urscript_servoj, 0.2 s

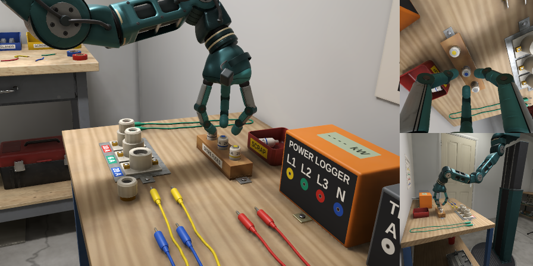R joints -22 36 66 -36 -85 -116, 588 138 80, 0 0 -100, -72 69 0, 36, tips 0 -27 152, 23 13 152, -22 13 152. Torso joints 760. Base. Camera 405 -589 347, 17 92 -36, 98 -17 3
servoj([-0.3868, 0.6332, 1.1495, -0.6278, -1.4758, -2.0283])
rq_move(193)
set_thumb([0.000, -0.027, 0.152])
set_index([0.023, 0.013, 0.152])
set_middle([-0.022, 0.013, 0.152])
set_torso([0.760])
set_base([0.000, 0.000, 0.0000])

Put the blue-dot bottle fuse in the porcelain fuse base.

servoj([-0.3849, 0.6298, 1.0798, -0.6327, -1.4160, -1.9873])
rq_move(194)
set_index([0.022, 0.013, 0.152])
